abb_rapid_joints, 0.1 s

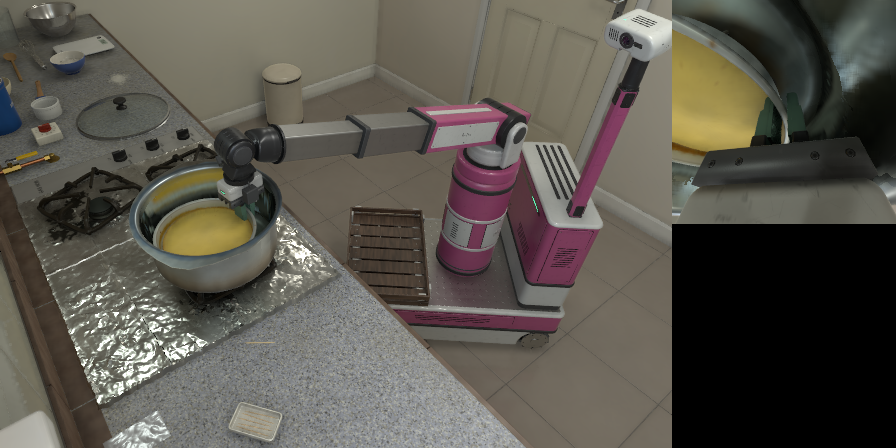R joints -40 106 216 216 0 -105 81, 662 598 119, 0 1 -100, -66 -75 -1, 11. Camera 382 1491 912, 5 -74 -68, -100 -7 0
MoveAbsJ [-39.5,105.7,216.1,216.0,0.2,-105.4,81.2], vmax, fine, tool0;
g_MoveTo 11.5;

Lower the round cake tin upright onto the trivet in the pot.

MoveAbsJ [-39.6,105.5,218.6,218.5,-0.2,-107.3,81.2], vmax, fine, tool0;
g_MoveTo 26.5;
